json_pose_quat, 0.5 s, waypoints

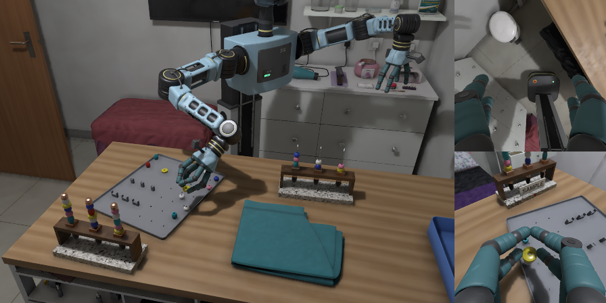R 393 -655 961, -3 -82 -57, -100 2 3, 0, tips 19 -6 130, 19 7 130, -19 17 131, -19 -19 131. L 562 184 1140, 0 0 -100, 0 -100 0, 112, tips 19 66 131, 19 -66 131, -19 -66 131, -19 66 131. Base. Camera 1225 -1138 1657, -67 53 -52, 62 78 0
{"right": {"position": [0.393, -0.655, 0.961], "rotation": [0.340, 0.625, -0.626, 0.319], "gripper": 0.000, "thumb": [0.019, -0.006, 0.130], "index": [0.019, 0.007, 0.130], "middle": [-0.019, 0.017, 0.131], "ring": [-0.019, -0.019, 0.131]}, "left": {"position": [0.562, 0.184, 1.140], "rotation": [0.001, -1.000, -0.001, 0.001], "gripper": 0.112, "thumb": [0.019, 0.066, 0.131], "index": [0.019, -0.066, 0.131], "middle": [-0.019, -0.066, 0.131], "ring": [-0.019, 0.066, 0.131]}, "base": [0.000, 0.000, 0.000]}

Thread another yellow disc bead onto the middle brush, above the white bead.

{"right": {"position": [0.468, -0.504, 1.013], "rotation": [0.260, 0.724, -0.528, 0.361], "thumb": [0.019, -0.005, 0.130], "index": [0.019, 0.004, 0.129], "middle": [-0.019, 0.011, 0.129], "ring": [-0.019, -0.014, 0.130]}, "left": {"rotation": [0.000, -1.000, -0.001, 0.000]}}
